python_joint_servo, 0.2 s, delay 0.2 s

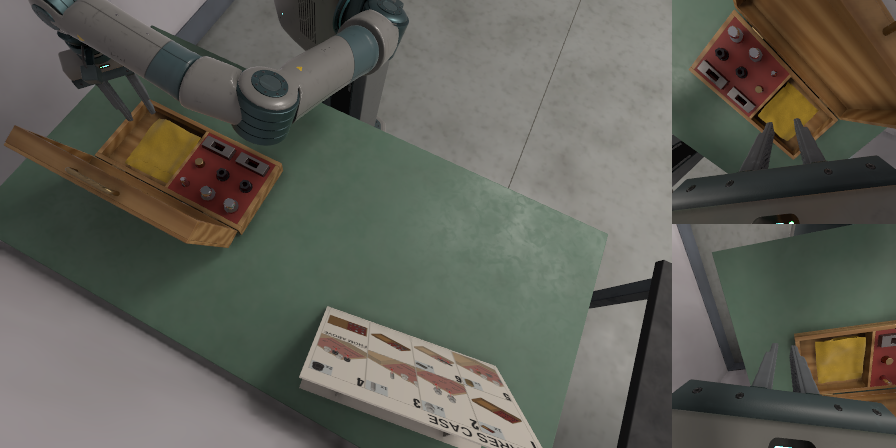R joints 108 40 -87 109 -76 98 -113, 559 -194 166, 7 -1 -100, -5 100 -2, 22. L joints 110 16 -85 84 106 -101 -37, 617 28 214, 3 0 -100, 96 -29 3, 38. Torso joints 558. Base. Camera 658 676 900, -26 -22 -94, -73 68 4
right.servo_j([1.891, 0.703, -1.521, 1.910, -1.324, 1.717, -1.969])
right.gripper.move(0.022)
left.servo_j([1.913, 0.285, -1.488, 1.468, 1.856, -1.762, -0.644])
left.gripper.move(0.038)
torso.move(0.558)
base.move(0.000, 0.000, 0.000)

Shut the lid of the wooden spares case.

right.servo_j([1.894, 0.755, -1.513, 1.837, -1.265, 1.766, -2.027])
left.servo_j([1.940, 0.265, -1.511, 1.437, 1.893, -1.771, -0.610])
left.gripper.move(0.042)
